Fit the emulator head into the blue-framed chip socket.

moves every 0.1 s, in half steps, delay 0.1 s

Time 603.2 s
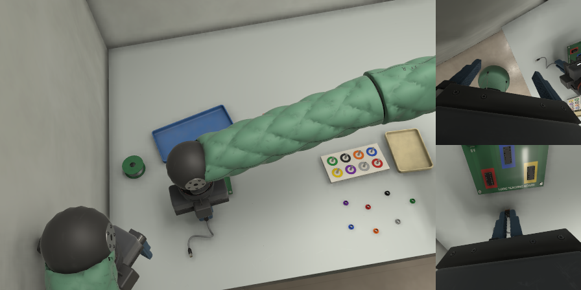C557 R479718342501600497597500525009e601638365 L451680294500600500549500587110e471671178

R500428534484504499500
R501438548470508498500
R497456570456510497500
R497482578448510495500
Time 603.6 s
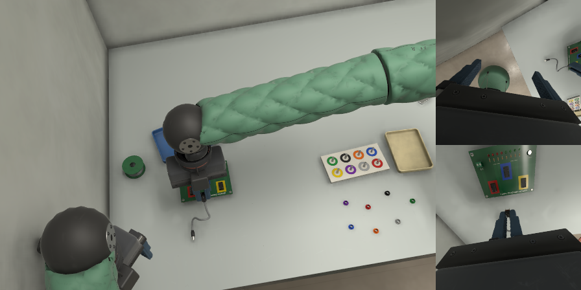C557 R478707352501598478598503521009e603634367 L451680294500600500549500587110e471671178

R497502574449510493500
R498512560460510495500
R500520536476506498500
R503524514490502499500 L502496494
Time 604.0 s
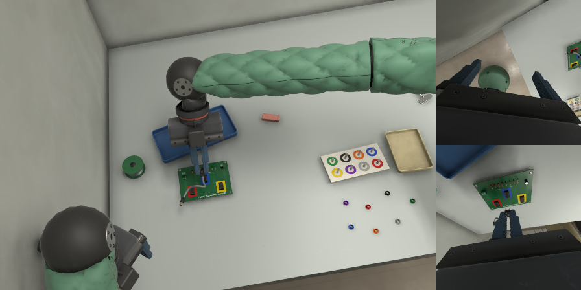C557 R478709365502587450599505513009e599637365 L450681295500600500549500587110e471671178

R502522500
R502516496 L502496496
hold
hold
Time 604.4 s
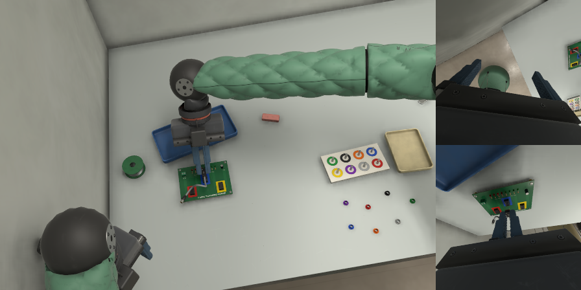C557 R478713365503586449599505513009e598639364 L451680294500600500549500587110e471671178

R500496500
hold
hold
hold
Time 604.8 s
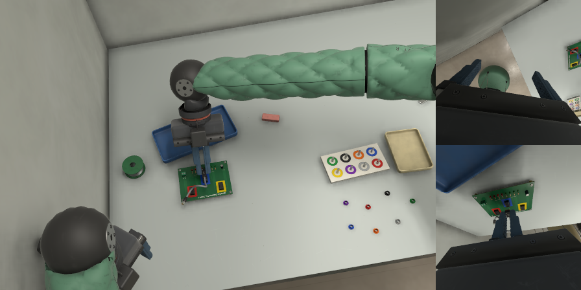C557 R478713365503586450599504514009e598639364 L451680294500600500549500587110e471671178

hold
hold
R500502496498500498500e474502494
R500510496
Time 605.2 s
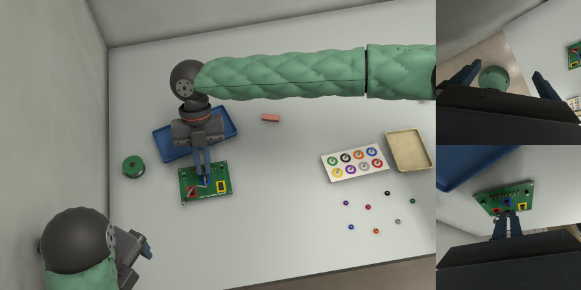C557 R478714365503586449599504513009e597638364 L451680294500600500549500587110e471671178

R500510496498500498500
R502508498500500498500
R502502498
hold
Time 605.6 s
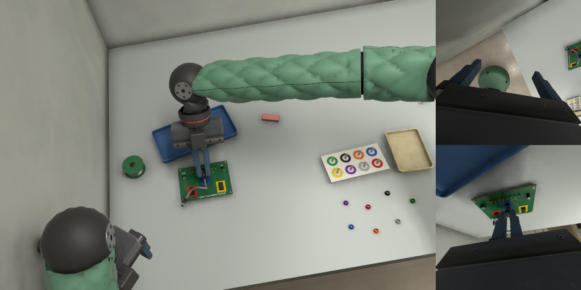C557 R478716365504585448599503513009e596639364 L451680294500600500549500587110e471671178

hold
hold
hold
hold
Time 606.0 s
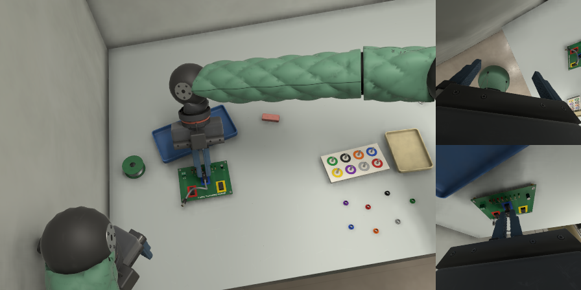C557 R478716365504586448599503513009e596639364 L451680294500600500549500587110e471671178

R502500498
R502504498
R502506496
R502506498
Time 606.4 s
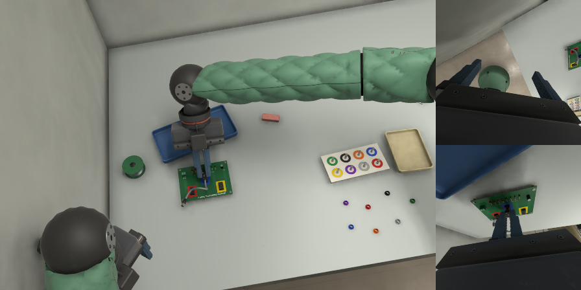C557 R478717365504586448599503513009e596639363 L451680294500600500549500587110e471671178

R502508496
R502510496
R502512496
R502514496
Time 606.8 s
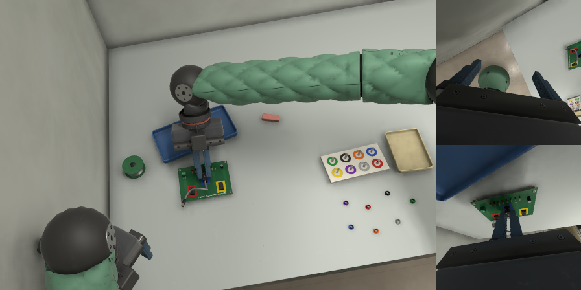C557 R478718365504585448599503514009e595640363 L451680294500600500549500587110e471671178

R502516496
R502516496
hold
hold
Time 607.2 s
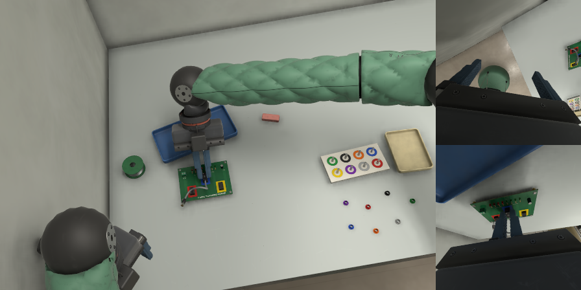C557 R478718366505585448599503514009e595640363 L451680294500600500549500587110e471671178

hold
R502516494506500500500
R502518494510500501500
R502518494512500503500
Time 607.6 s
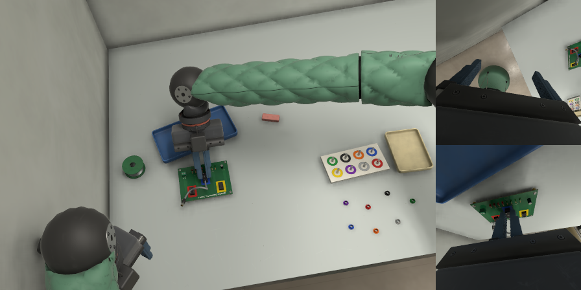C557 R478719365505586450599503514009e594640363 L451680294500600500549500587110e471671178

R504518494512500503500
R504520494514500501500
R504520494512500501500
R502520494508502501500
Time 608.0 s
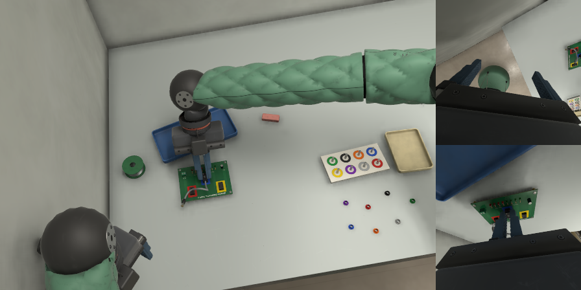C557 R478719365504590457599503514009e596639363 L451680294500600500549500587110e471671178

hold
hold
hold
R502510494
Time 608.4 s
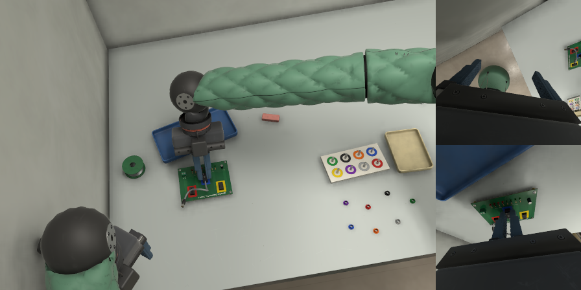C557 R478719365503591458599503514009e597639364 L451680294500600500549500587110e471671178

R502502496
R502498498
R502494498
hold
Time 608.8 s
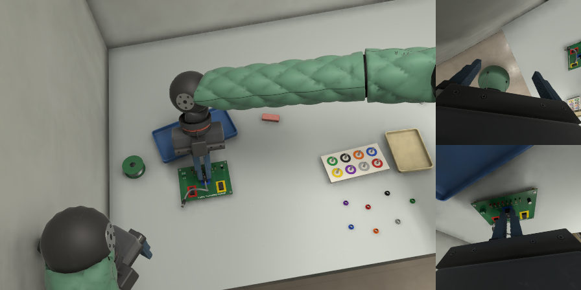C557 R478719365503591458599503514009e598639364 L450681295500600500549500587110e471671178

R500492498
hold
hold
R502496496500500500500
hold
